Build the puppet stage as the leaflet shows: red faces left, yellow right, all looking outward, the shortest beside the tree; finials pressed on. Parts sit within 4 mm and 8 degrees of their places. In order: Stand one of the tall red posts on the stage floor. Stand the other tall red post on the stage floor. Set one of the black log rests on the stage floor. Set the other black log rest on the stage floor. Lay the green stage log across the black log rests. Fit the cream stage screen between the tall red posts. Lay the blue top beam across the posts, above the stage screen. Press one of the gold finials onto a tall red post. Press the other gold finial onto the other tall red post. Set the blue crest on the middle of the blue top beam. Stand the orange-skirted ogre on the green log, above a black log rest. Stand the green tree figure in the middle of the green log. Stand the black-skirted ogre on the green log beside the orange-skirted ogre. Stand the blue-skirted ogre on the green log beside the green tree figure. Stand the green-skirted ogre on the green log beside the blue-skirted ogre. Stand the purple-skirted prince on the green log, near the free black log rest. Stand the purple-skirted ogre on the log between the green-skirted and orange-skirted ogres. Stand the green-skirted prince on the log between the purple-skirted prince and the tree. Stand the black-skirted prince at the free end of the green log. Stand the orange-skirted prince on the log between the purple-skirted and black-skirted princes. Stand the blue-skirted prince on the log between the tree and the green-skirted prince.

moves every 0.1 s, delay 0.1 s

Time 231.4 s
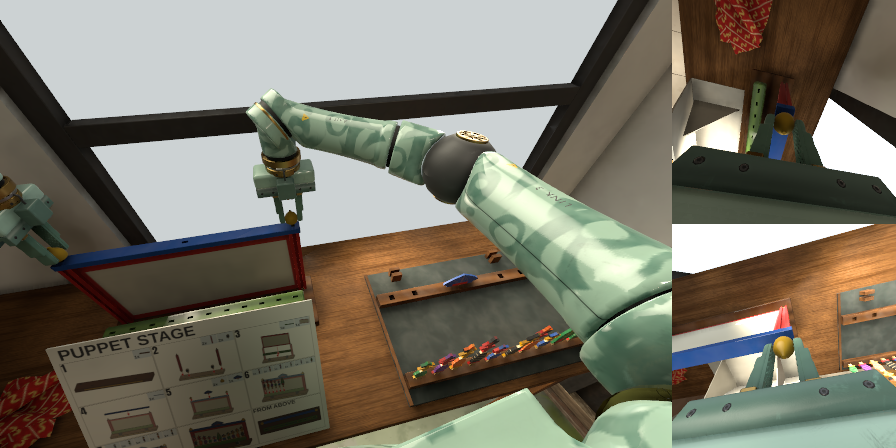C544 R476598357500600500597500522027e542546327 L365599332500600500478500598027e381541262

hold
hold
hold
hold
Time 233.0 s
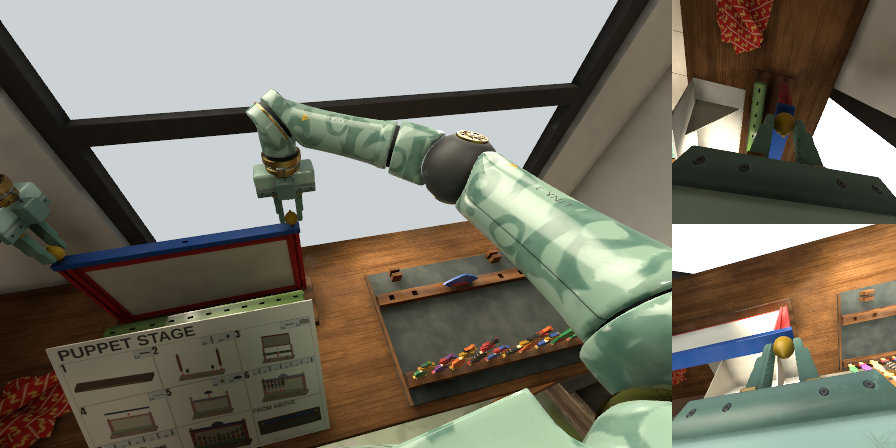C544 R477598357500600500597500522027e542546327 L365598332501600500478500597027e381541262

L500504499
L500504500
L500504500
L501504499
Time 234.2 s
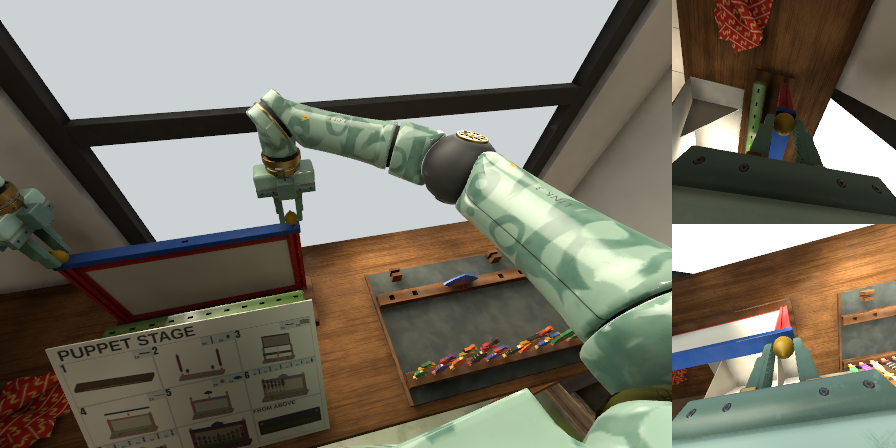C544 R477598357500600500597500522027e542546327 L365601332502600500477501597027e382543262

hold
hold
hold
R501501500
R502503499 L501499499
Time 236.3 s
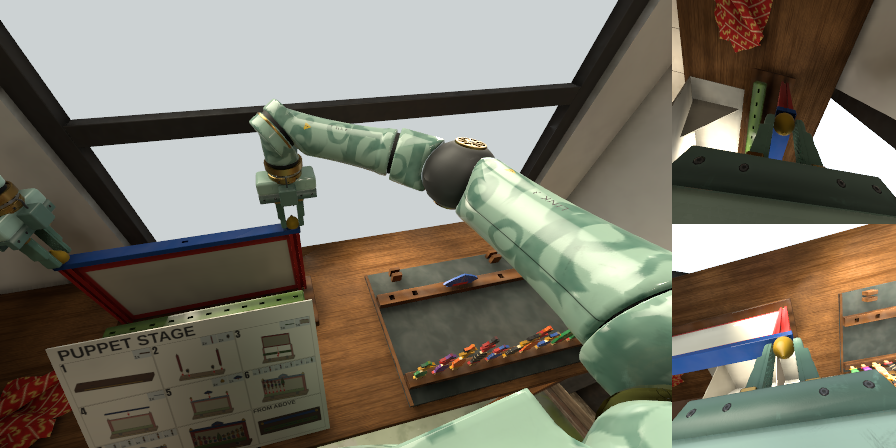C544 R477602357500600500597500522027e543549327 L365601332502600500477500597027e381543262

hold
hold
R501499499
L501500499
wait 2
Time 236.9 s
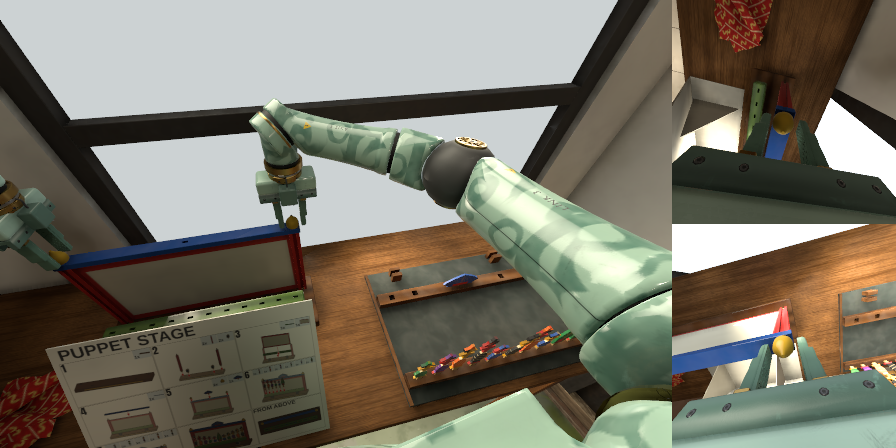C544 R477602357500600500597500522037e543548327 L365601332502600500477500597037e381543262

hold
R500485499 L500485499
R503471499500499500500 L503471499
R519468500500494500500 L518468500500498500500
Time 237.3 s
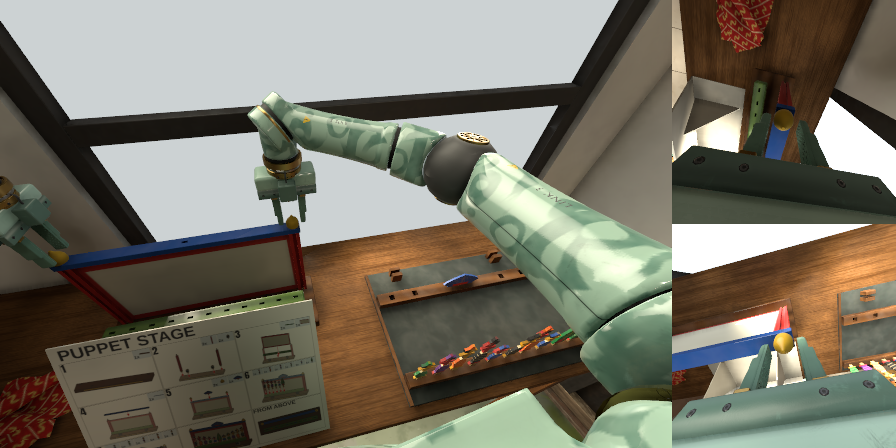C544 R477597356500600500597500523037e543547327 L365597332502600500477500597037e381542261

R536473500500489500500 L535473500500496500500
R547483500500486500500 L547482500500495500500
R552492501500483500500 L552491500500494500500
R551496501500482500500 L553496500500493500500
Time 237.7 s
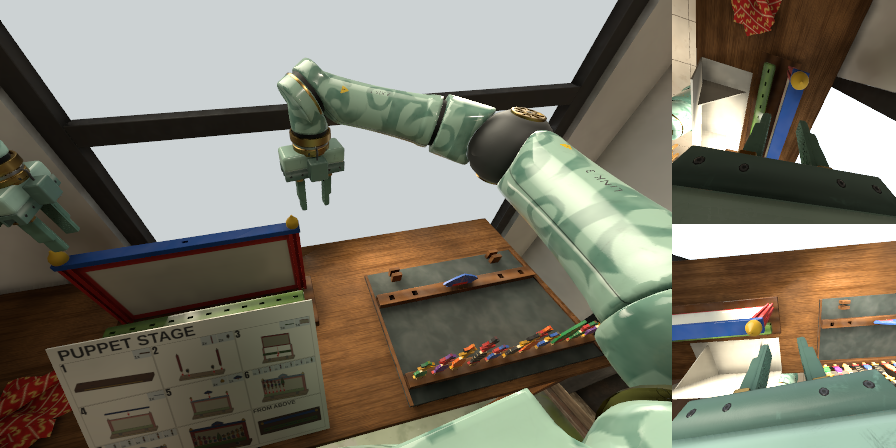C544 R493588357500600501592500539037e556540329 L381587332501600501471500596037e379536260

R547498500499482500500 L553498500500493500500e506491508
R545499500499481500500 L554499500500493500500e509489511
R544499500500481499500 L554499500500492499500
R542499500500482499500 L554498501500491499500
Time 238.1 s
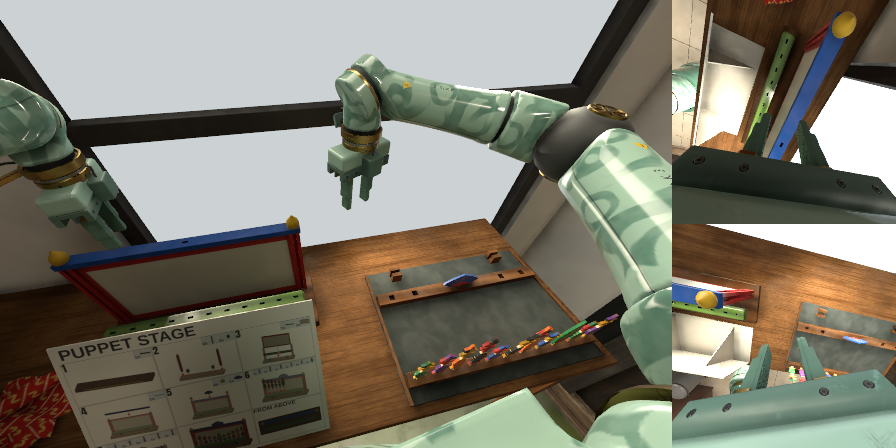C544 R514587357499600500577500564037e577538326 L405587332500600501461499592037e382533262

R540498501500482500500 L553498500499491500500
R539498501500482500500 L553498500500492500500
R539498500500482500500 L553498500500492499500
R539499500500482499500 L553498500500491499500
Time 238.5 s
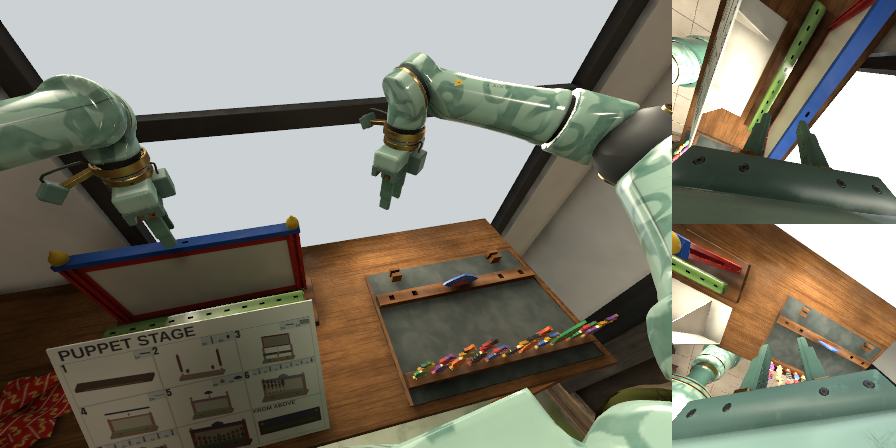C544 R532586357499600500556500583037e592536321 L428586333500600501449500586037e389529269

R539499500500482499500 L553498500500491500500
R540498500500482500500 L553498500500492500500
R541498500500482500500 L553498500500493500500
R542498501500482499500 L553498500500493500500
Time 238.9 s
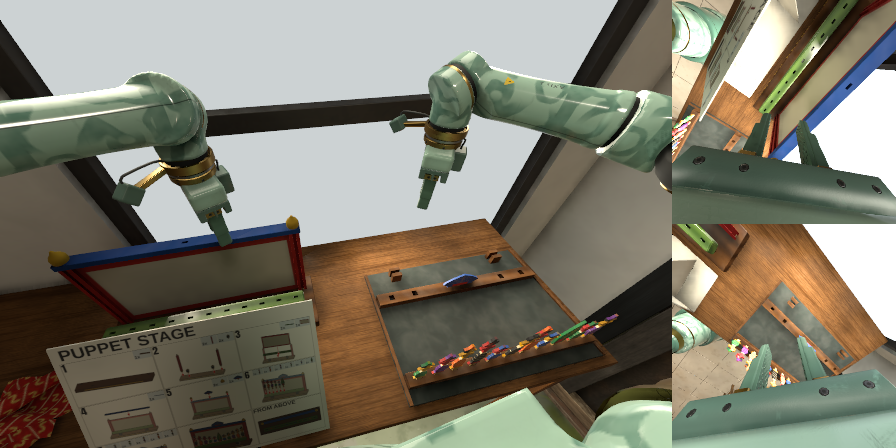C544 R552586358499600500528500596037e607534311 L455585333500600500437500577037e405524280

R543499500500482499500 L552498500500493500500
R545498500500482500500 L552498500500494499500
R548498500500482500500 L551498500501495499500
R551498501501482500500 L544498500501496500500
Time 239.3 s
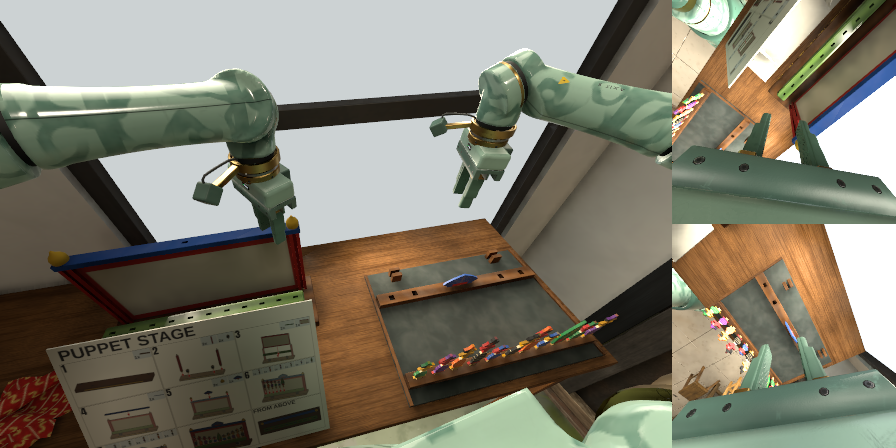C544 R572585358499600500500500600037e617534302 L478585333500600500429500571037e423522287

R551498501501484499500 L534498500500497500500
R544498500500488499500 L519499500
R533498500500491499500
R517498500500495499500 L499500499
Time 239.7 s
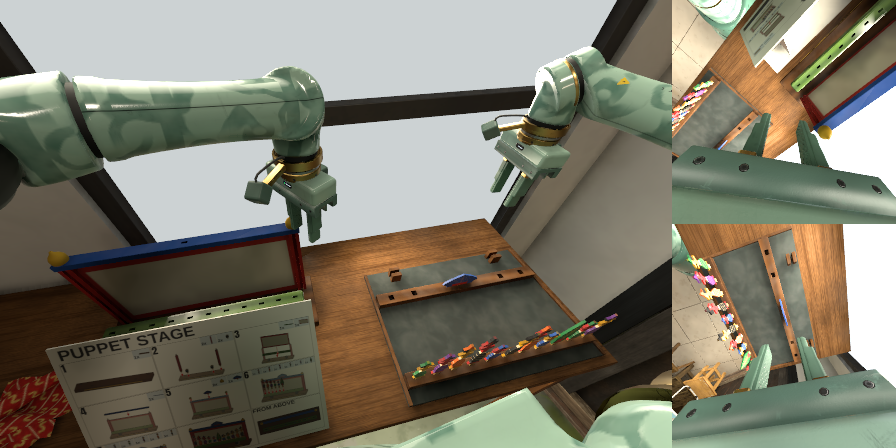C544 R591585358499600500480500598037e623536294 L487584333499600500427500569037e431522289

R505499500
hold
hold
R499514499500500500493
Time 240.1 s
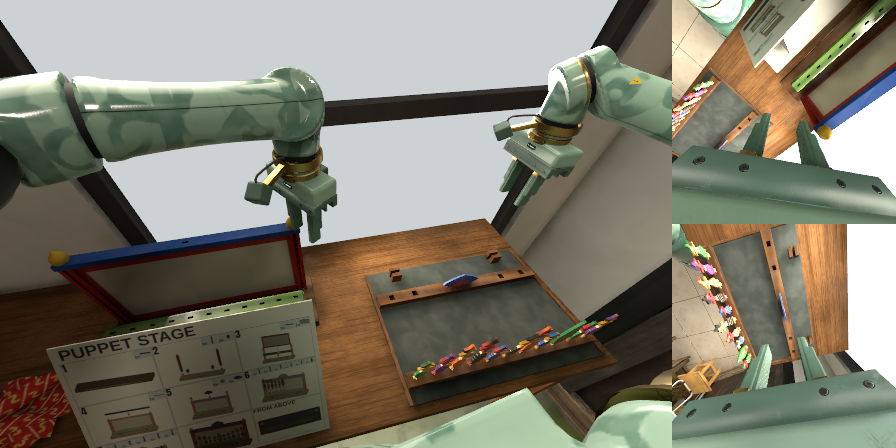C544 R593585359500600500479500598037e623536293 L487584333500600500428500569037e431522289

R499529499
R500540500
R500547500
R500550500
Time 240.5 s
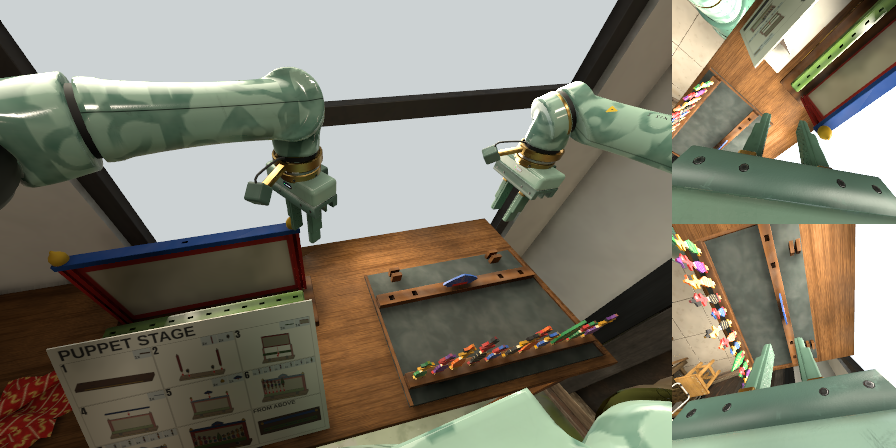C544 R593599359500600500479500598030e623538293 L487584333500600500428500569037e431522289

R500551499
R499551499
R499551500
R499551500
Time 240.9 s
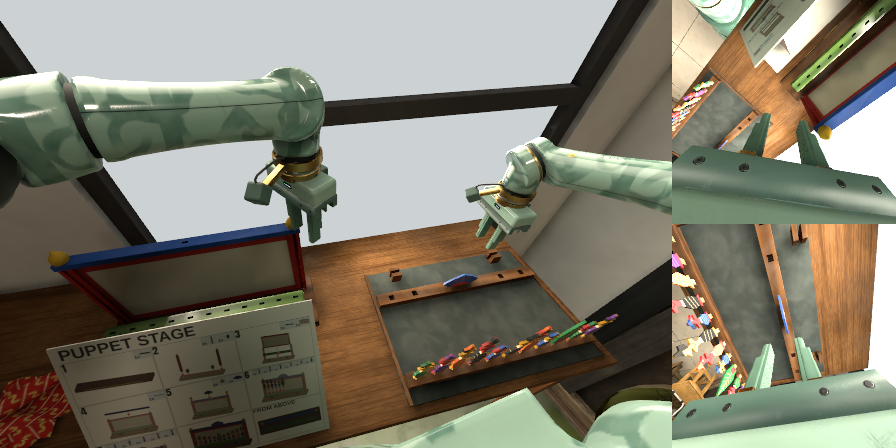C544 R593622358500600499479500598030e622543296 L487584333500600500428500569037e431522289

R500551499500500499500
R500550500
R499550500
R499547500
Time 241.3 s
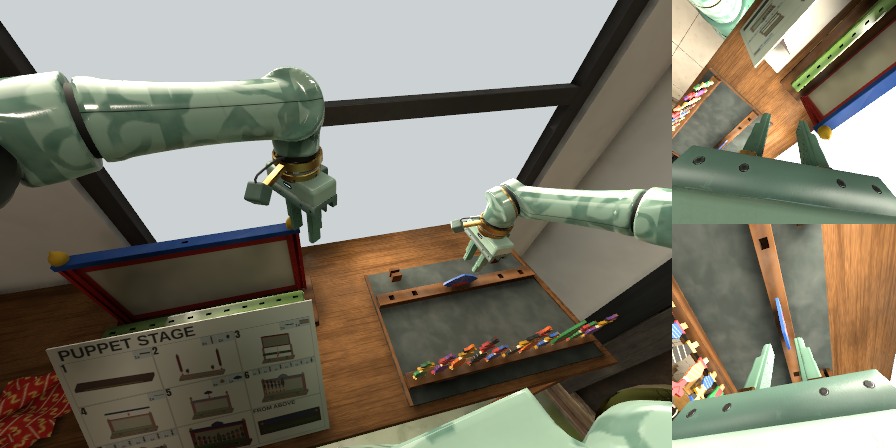C544 R593645358501600499479501598030e617551301 L487584333500600500428500569037e431522289

R499542500e484518511
R499531500
R500519500
R500509499
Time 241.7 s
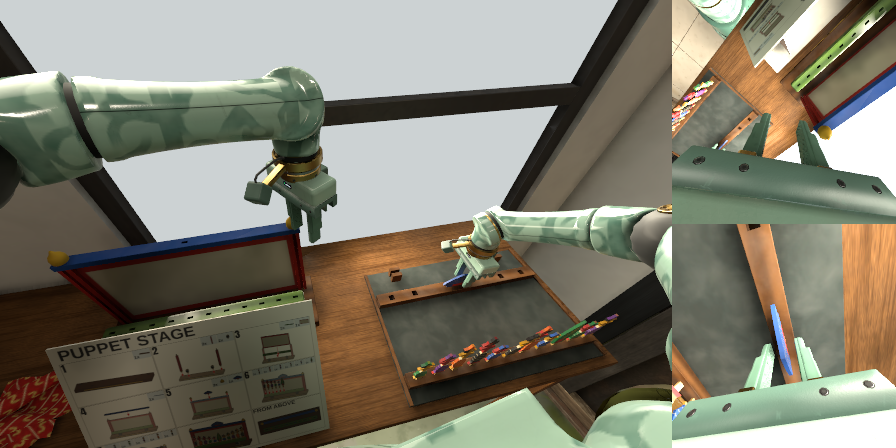C544 R593661358500600499479501598030e610559306 L487584333500600500428500569037e431522289

hold
hold
R500499500501500500470
hold
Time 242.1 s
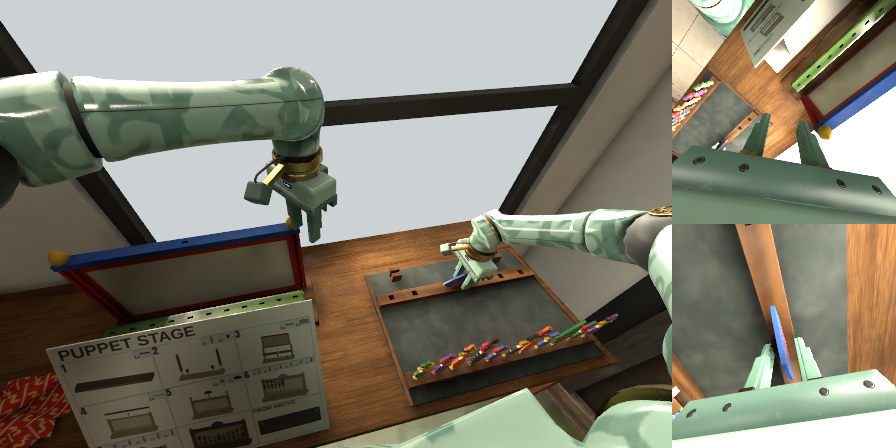C544 R592663358500600499479501598030e609561306 L487584333500600500428500569037e431522289

hold
hold
hold
hold
R500490500 L500514500
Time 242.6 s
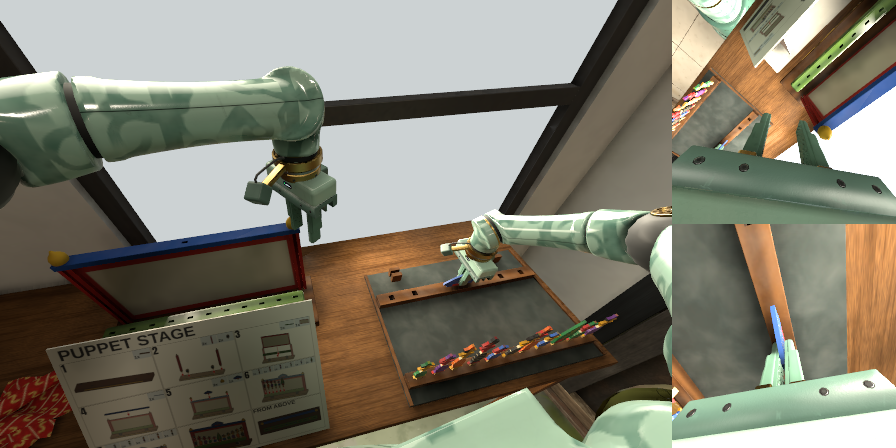C544 R592662358500600500479500598005e609560306 L487584333500600500428500569037e431522289

R498480500 L500528500
R487474503499501500500 L499533500
R474472506499502500500 L499531499
R462475510500503500500 L499519499
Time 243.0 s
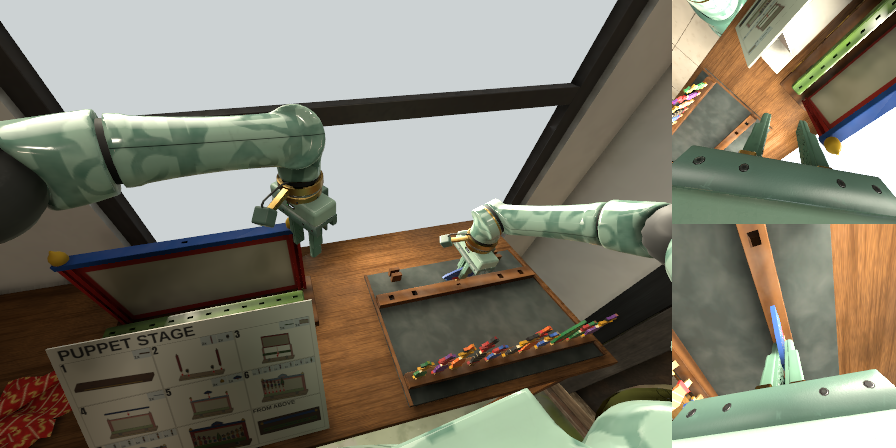C544 R588654359500600500480500598005e611557305 L487596333500600500427500569037e431528290

R456481512500504500500
R454484512500505500500
R453485512500506501500 L500499500
R453485512500506501500
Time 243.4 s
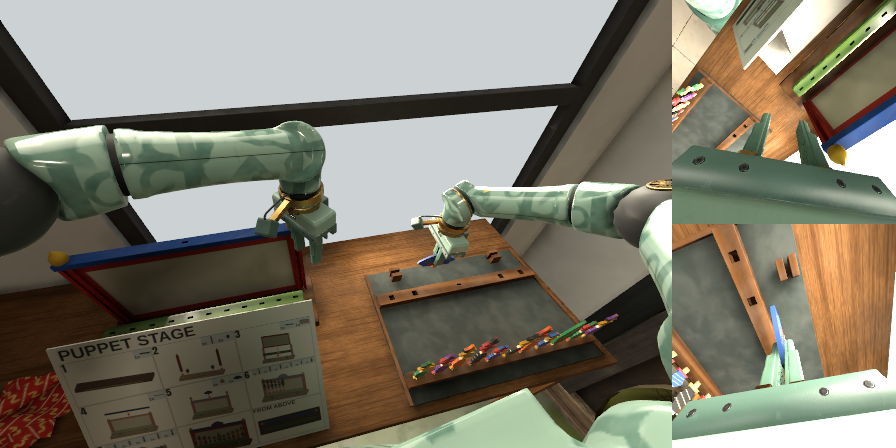C544 R569645364500600500487500599005e605555311 L487599333500600500428500569037e431531290

R453485512500506500500
R452485512501506500500
R453485512501506500500
R453485512500506500500
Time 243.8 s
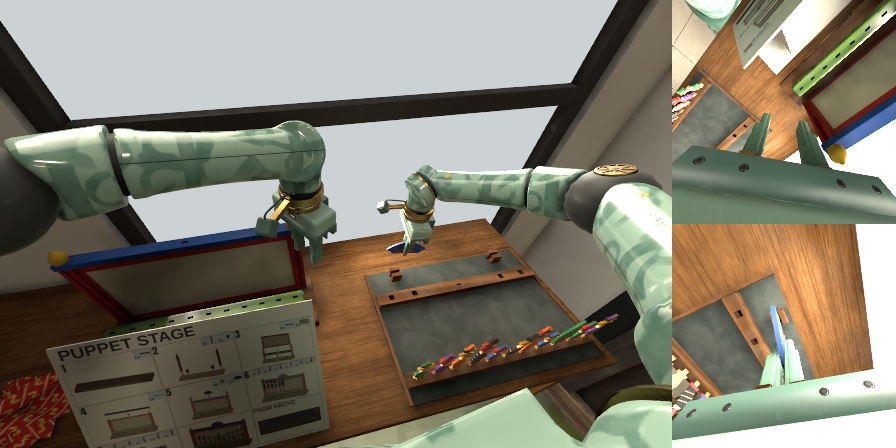C544 R546638371500600500498500600005e589554321 L487599333500600500428500569037e431531290

R453485512500505501500
R453485512501505501500
R455485511501504500500
R462487509500503500500
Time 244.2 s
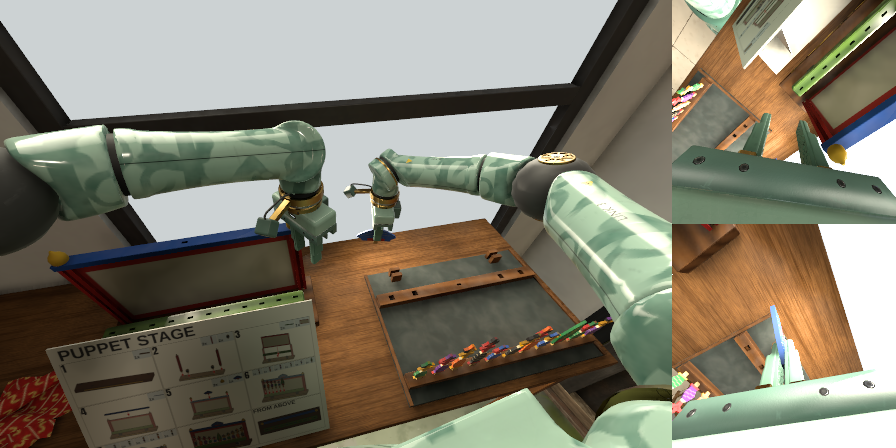C544 R525632376500600500505500600005e572553326 L487599333500600500428500569037e431531290

R470490508500502500500
R484494504
R496498500
hold
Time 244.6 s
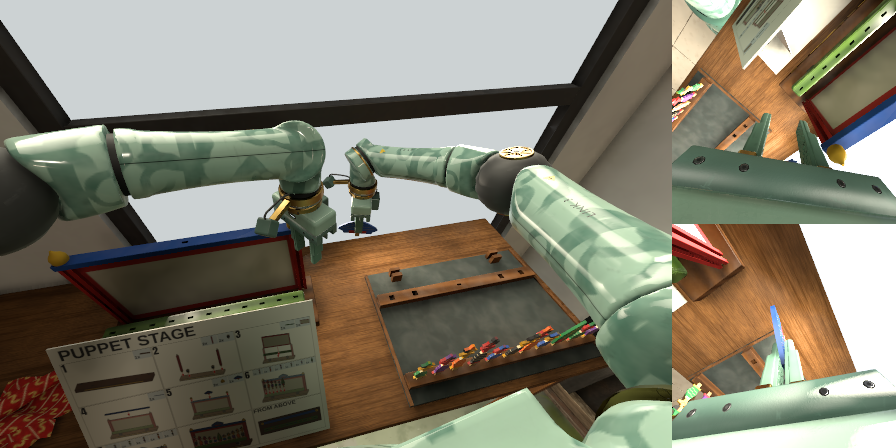C544 R517629379500600500507500600005e563552328 L487599333500600500428500569037e431531290

hold
hold
B499496495
B498490487
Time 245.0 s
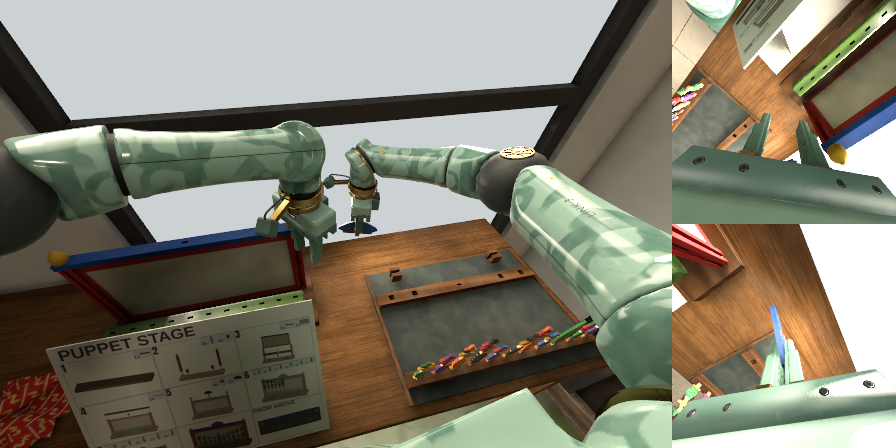C544 R517629379500600500507500600005e563552328 L487599333500600500428500569037e431531290

B496483478
R503500500500501501500 B494477470
B493471462
B491466455
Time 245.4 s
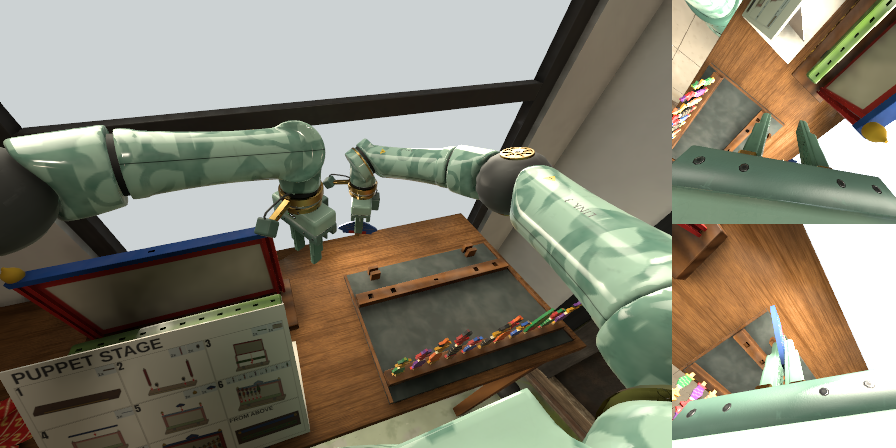C544 R517629379500600500508500600005e560552328 L487599333500600500428500569037e428531289

B490462450
B489459446
B488457442
B488456441
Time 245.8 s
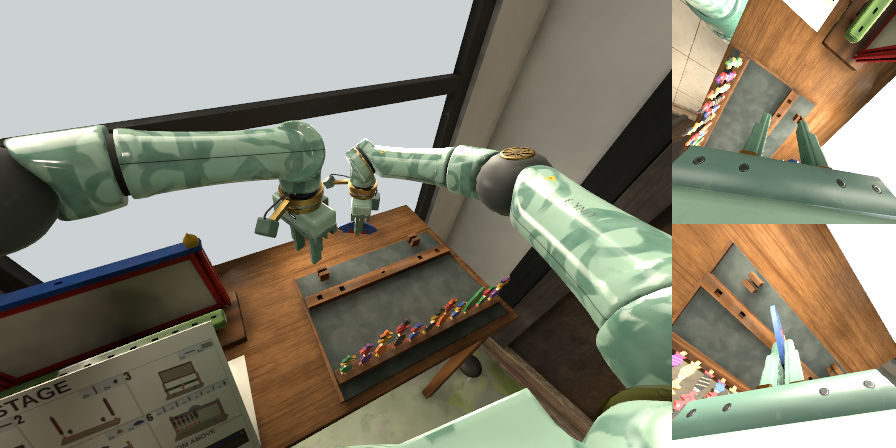C544 R517629378500600500508500600005e559552328 L487599333500600500428500569037e427531288

B488456441
R500499499 B488457442
B488459445
B490462450
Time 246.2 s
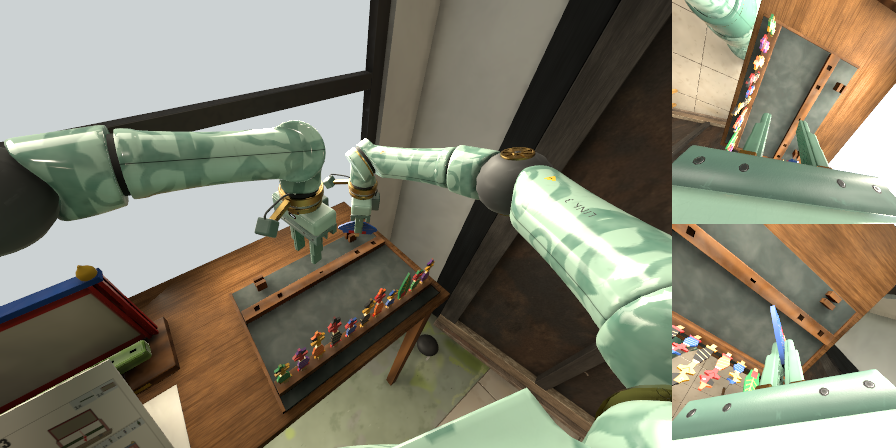C544 R517629378499600500508500600005e563552327 L487599333500600500428500569037e430531290

B491466455
B492471462
B494476469
B496483477
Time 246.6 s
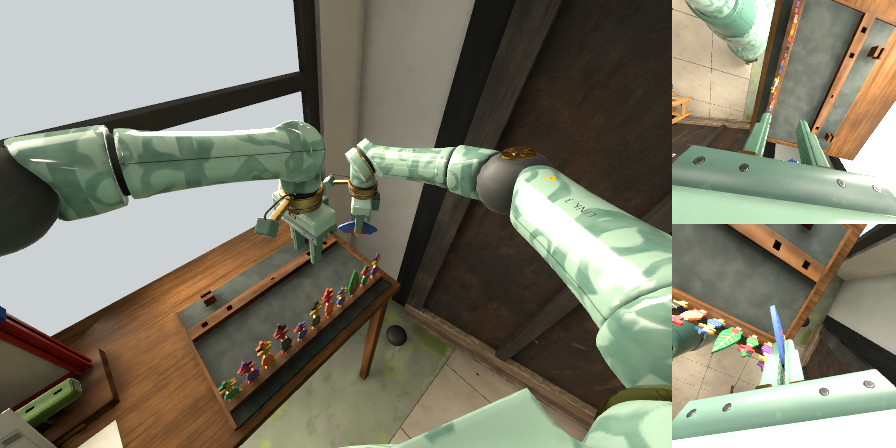C544 R517629379499600500508500600005e560552328 L487599333499600500427500569037e428531289

B498490486
hold
hold
hold
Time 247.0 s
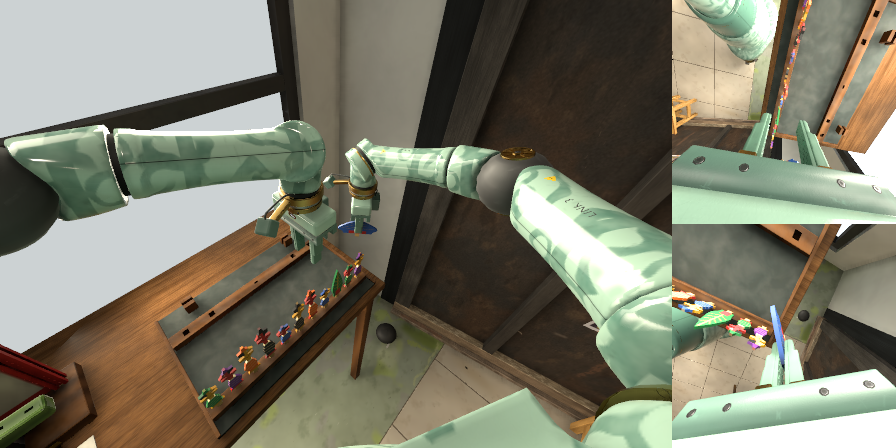C544 R517629379499600500508500600005e563552327 L487599333500600500427500569037e430531290

hold
hold
L501512499
L500526499
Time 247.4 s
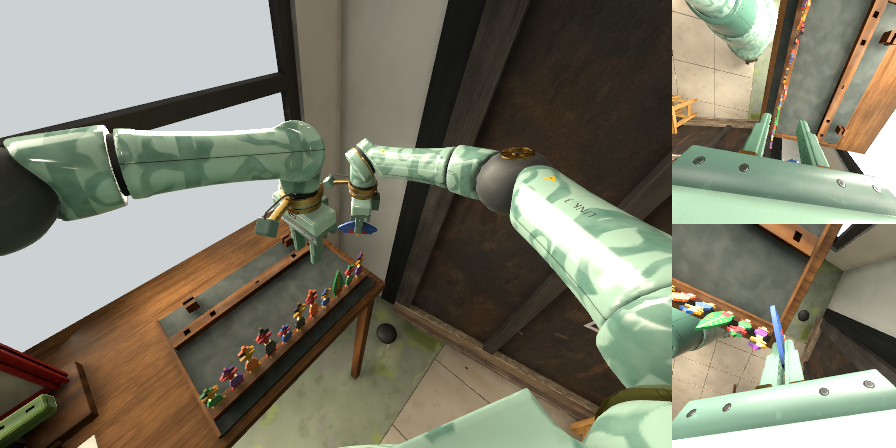C544 R517629379500600500508500600005e563552328 L487600333500600500428500569037e430531290

L499537500
L500544500
L501547499500501500500
L501547499
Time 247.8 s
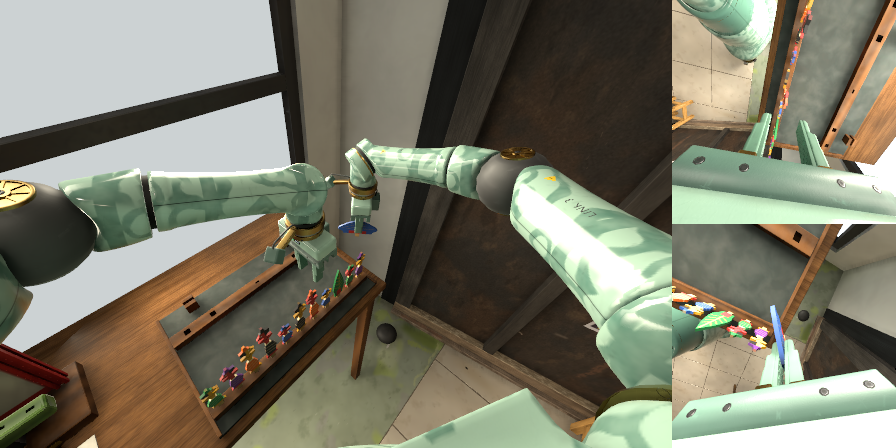C544 R517629379500600500508500600005e564552327 L487617333500600499428500569037e432541291

L501543499501501499500
L500537499
L499527500
L500517500
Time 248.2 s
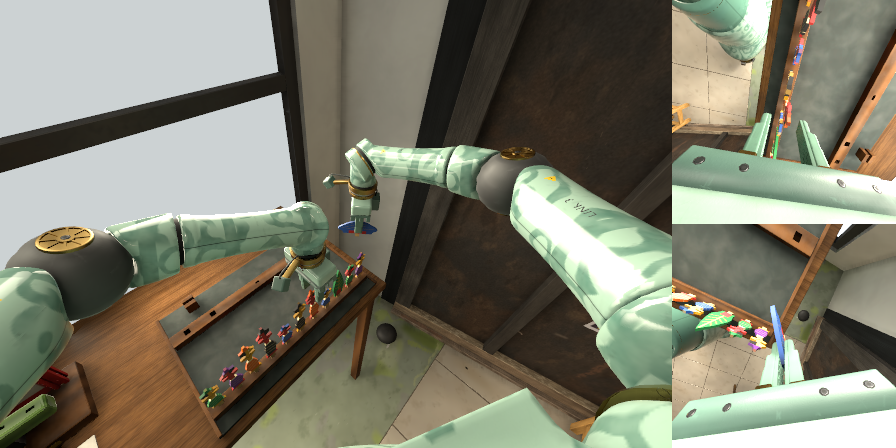C544 R517629379500600500508500600005e564552327 L488636333500600500428501570037e435554290

L501508499
hold
hold
hold
L500499500500500500463
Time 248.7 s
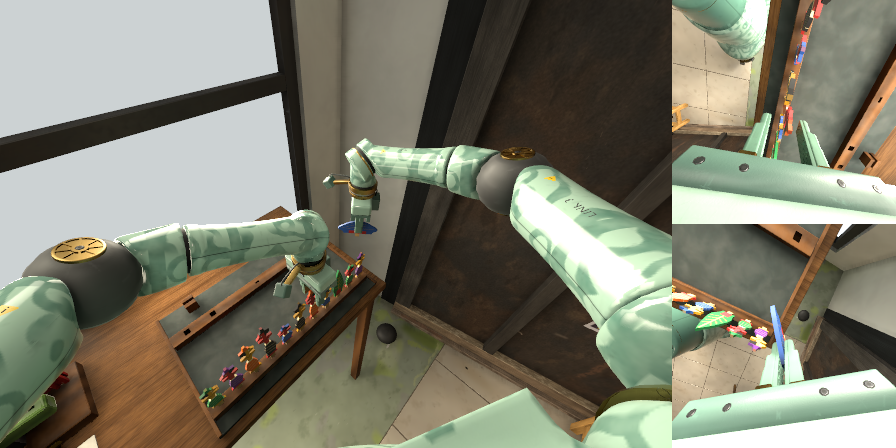C544 R517629379500600500508500600005e564552328 L488639333501600500428500570037e436557289

hold
hold
hold
hold
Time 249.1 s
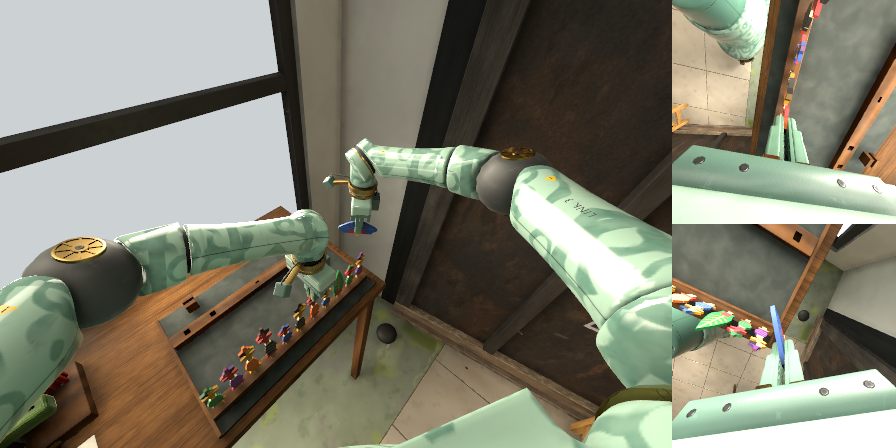C544 R517629379500600500508500600005e564552327 L488639333500600500428500570004e436557289

hold
L500490499
L500479499
L500466499e494475504
R499498498 L500455500
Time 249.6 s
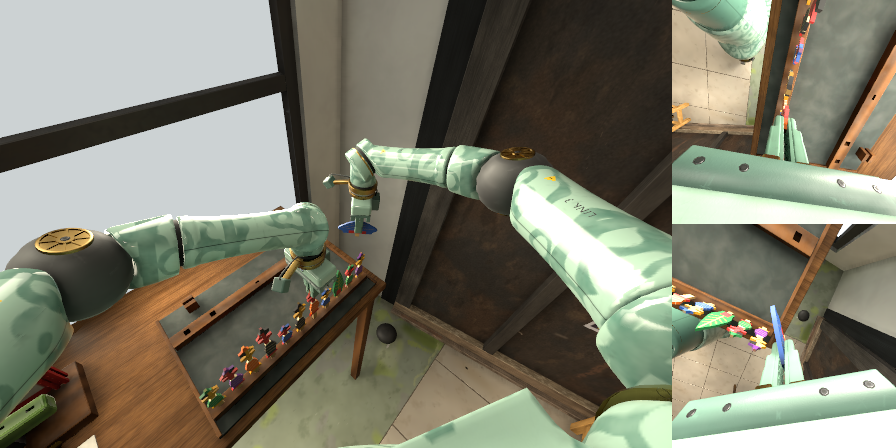C544 R517629379500600500508500600005e564552327 L488633333501600500428500570004e435554290

R492489495 L500448500
R485478491 L500446499
R477468486 L500445499
R473462483 L498446499
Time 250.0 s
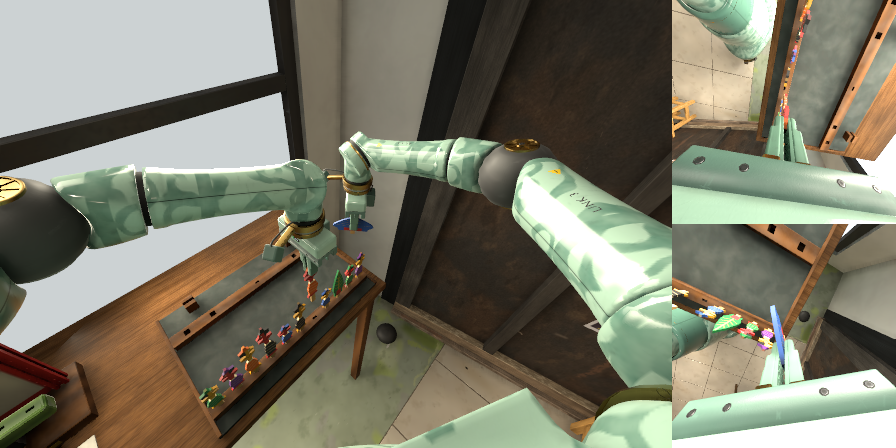C544 R512623376500600500508500600005e563550328 L488610333501600500429500570004e431540291

R472460482 L487453498499504500500
R472460482 L474463496499509500500
R471461482 L462475495500514500500
R470461482 L456485494500517501500
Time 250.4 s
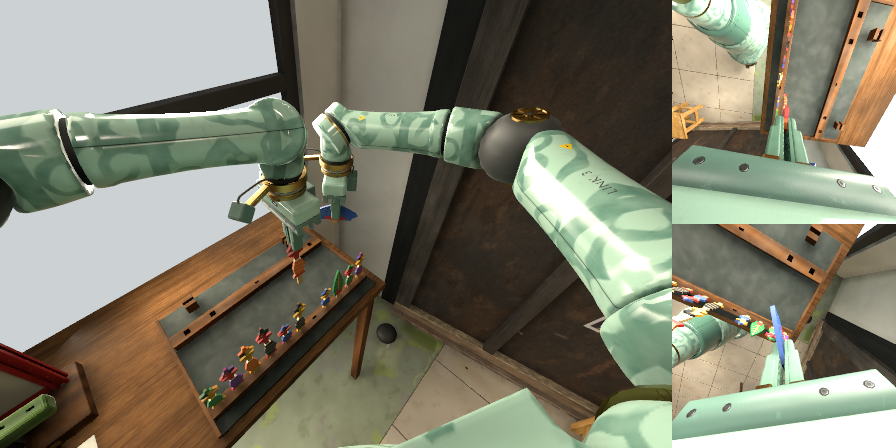C544 R498603367500600501508499600005e558537329 L477590332501600500438500579004e420527287

R471460482 L457490494499518501500
R473461482499499500500 L460492495499518501500
R477467485 L462492495500519500500
R482474489 L463492495500519500500
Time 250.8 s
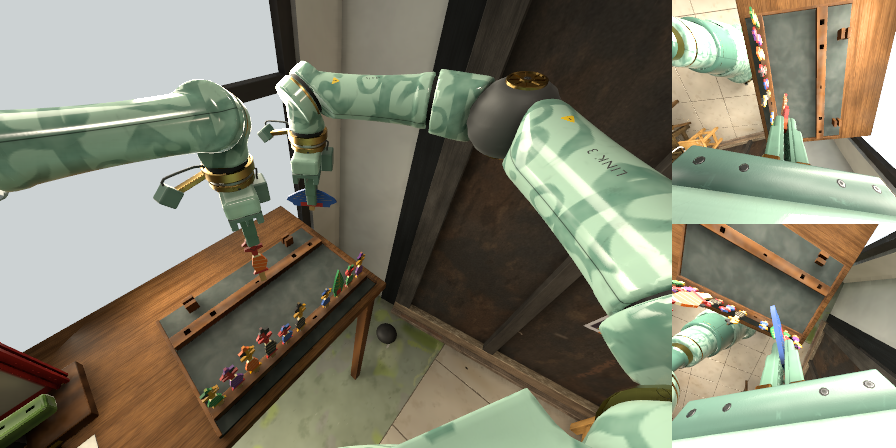C544 R487588361500600500507500600005e552530328 L461586330500600500459500591004e409527283

R490486493 L463493495499518501500
L461492495499518501500
R501500500 L459491495500518500500
L457491494500518500500
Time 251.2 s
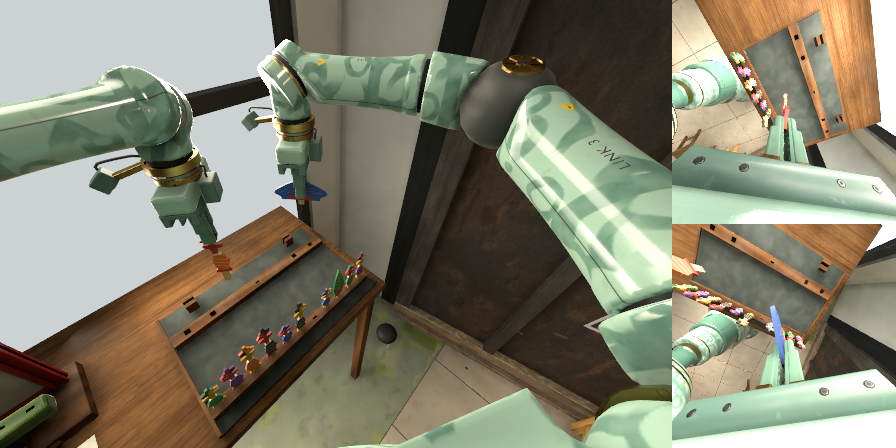C544 R484583359500600500507500600005e548526327 L442582328501600500490500600004e393529273

L459491494500514501500
L466493495500510501500
L482496497
L495498499
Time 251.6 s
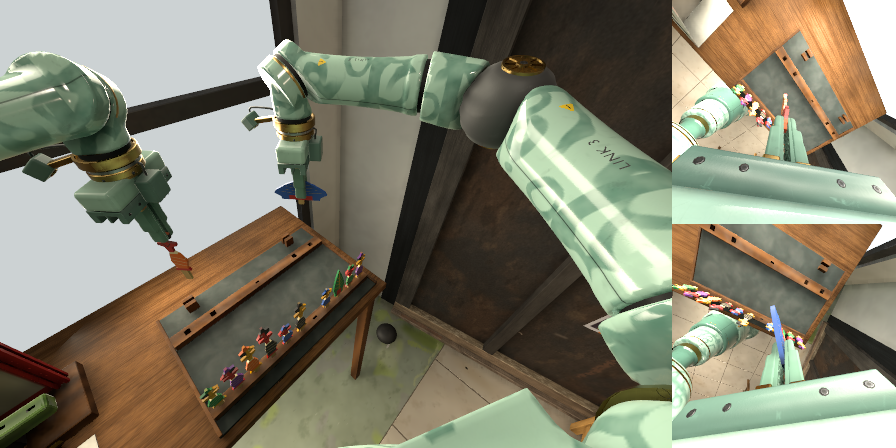C544 R484583359500600500507500600005e549526327 L428579326500600500506500600004e387530267

L501499500
hold
hold
L500500499500501500500
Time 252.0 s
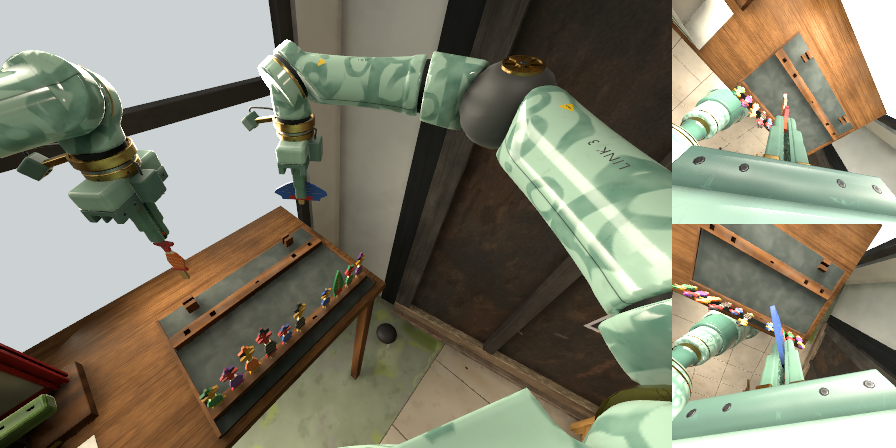C544 R484583359500600500507500600005e548526327 L427579326500600500506500600004e386530267

B500502503
B502507510
B504514520
B505521530
